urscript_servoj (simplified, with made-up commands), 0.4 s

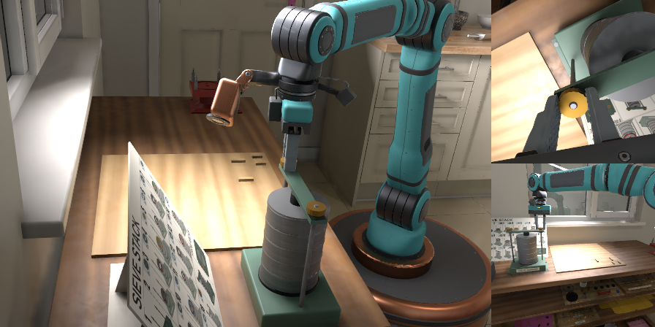R joints -30 12 79 1 89 52, 682 356 246, -1 1 -100, 38 92 1, 28. Camera 1098 1099 647, -37 -82 -44, -93 37 7
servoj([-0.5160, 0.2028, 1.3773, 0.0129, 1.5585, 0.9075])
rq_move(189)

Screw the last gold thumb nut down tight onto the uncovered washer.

servoj([-0.5157, 0.2022, 1.3753, 0.0026, 1.5571, 1.9307])
rq_move(208)
